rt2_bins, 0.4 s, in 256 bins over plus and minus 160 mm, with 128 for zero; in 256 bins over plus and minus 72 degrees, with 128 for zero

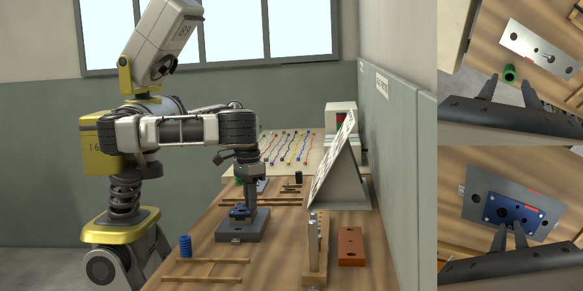R 319 26 73, 0 0 -100, -55 84 1, 17. L 192 550 80, 0 0 -100, 26 -97 0, 50. Base. Camera 564 -1435 485, -21 96 -16, 98 21 -7

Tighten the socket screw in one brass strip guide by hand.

0 128 128 128 128 128 164 255 128 128 128 128 128 128 139 128 128 128
